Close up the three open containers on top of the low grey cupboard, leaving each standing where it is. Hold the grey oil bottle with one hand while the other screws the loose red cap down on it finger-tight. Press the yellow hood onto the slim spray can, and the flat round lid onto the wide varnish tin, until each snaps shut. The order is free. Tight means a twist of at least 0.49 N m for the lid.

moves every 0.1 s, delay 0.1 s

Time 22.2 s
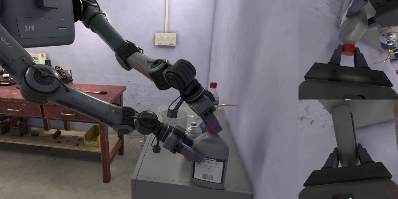C518 R547602411587542475527500596056e421540404 L554576409556582512479500598039e479528481

hold
L500501499500506500500
L500501499500513500500
L500501499500523501500
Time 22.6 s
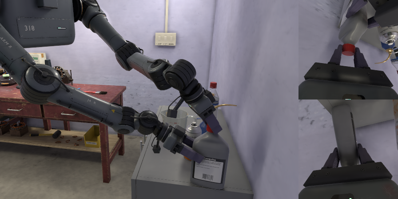C518 R547602411587542475527500596056e421540404 L554576409557582508485500599039e479531484

L500502498500533501500
L500502497500539500500
L499502497500542500500e490519523
L499502497501543500500
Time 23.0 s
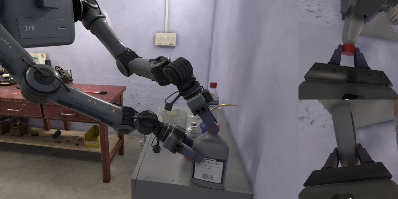C518 R547602411587542475528500596056e421539405 L554576408554582479535500594039e476541497

L499502498501542500500
L499502498501542500500
L499502498501542500500
L498502499501540500500
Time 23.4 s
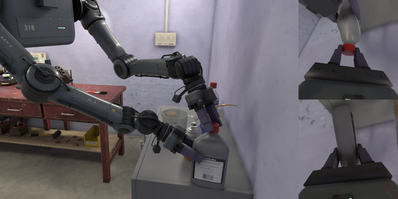C518 R547602411587543475528501596056e422539405 L553576407531582451585500553039e477539495

L498502499501537500500
L498502500501528500500
L499502501501517500512
L499502501501509500500
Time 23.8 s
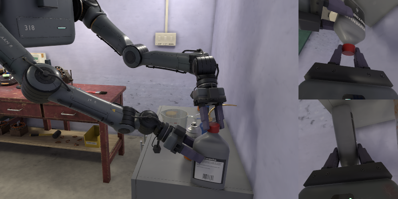C518 R547602411587543475528501596056e422539405 L553576407505582443600500508039e489525492

hold
hold
hold
L500500500
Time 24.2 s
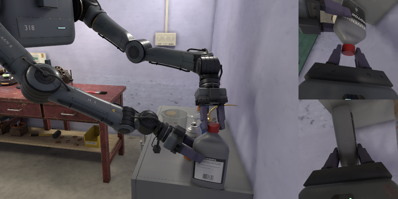C518 R547602411587543475527501596056e421539405 L553577407502582443600500503051e490524492

L500499500500499500500
L500500500500494500500
L500501500500487500500
L501501499500477500500
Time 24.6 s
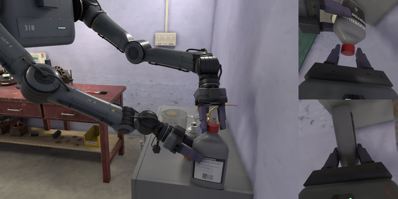C518 R547602411587542475527500596056e421539405 L553576407505582443600500510051e486528493

L502501500500468499500
L501500500500462499500
L501500500500459500500
L501499500500457500500
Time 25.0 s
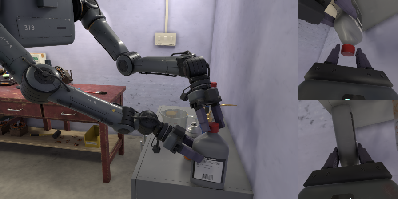C518 R547602411587542475527500596056e421539405 L554577408532582453582500557051e475541496

L501499501500457499500
L501500502500457499500
L502501503500458499500
L502499503501460499500
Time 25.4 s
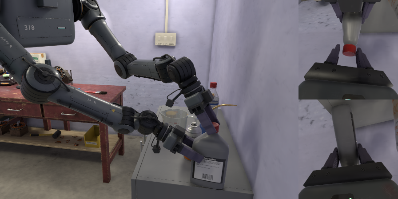C518 R547602411587542475527500596056e421539405 L554577408554582482531501595051e477538493

L501499503501463499500
L501498502500473499500
L500499502500483499476
L500500501501492500500
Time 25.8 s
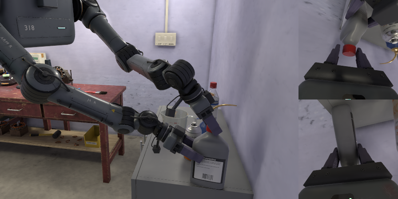C518 R547602411587542475527500596056e421539405 L554577409557582509483501599051e479529482

L500500500
L500499500500500500500
hold
hold
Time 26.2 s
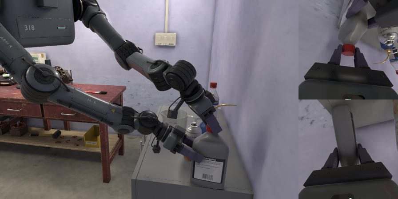C518 R547602411587542475527500596056e421539405 L554577409556582512479500598039e479528480

hold
hold
L500500499500501500500
L500500499500506500500
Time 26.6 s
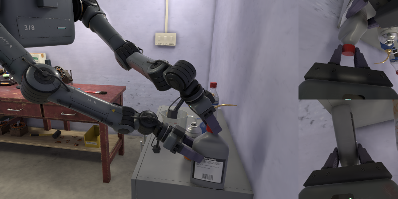C518 R547602411587542475527500596056e421539405 L554577409556582512479500598039e479528480

L500500498500513500500
L501500498499523500500
L500501498499533500500
L500501498500539500500
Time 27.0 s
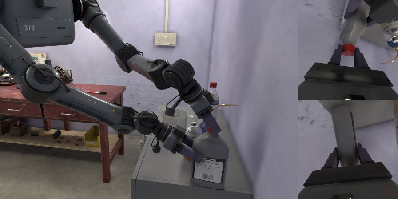C518 R547602411587542475527500596056e421539404 L554577409557582497506500600039e478536491

L499501497500541500500e490520523
L499501497500542500500
L499501498500542501500
L499501498500542500500
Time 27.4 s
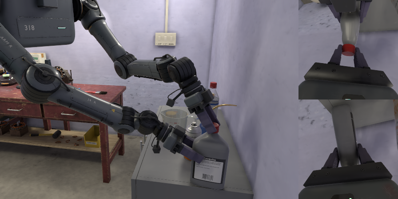C518 R547602411587543474528501596056e422539405 L554577408544582464563500577039e474543497

L499501498500543500500
L499501499501542500500
L498501500501539500500
L497501501501530500500
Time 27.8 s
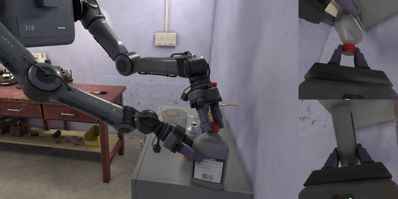C518 R547602411586543473529501596056e422539406 L553577407517581444596500529039e483532493

L498501502501521500500
L498501502502513500500
hold
hold
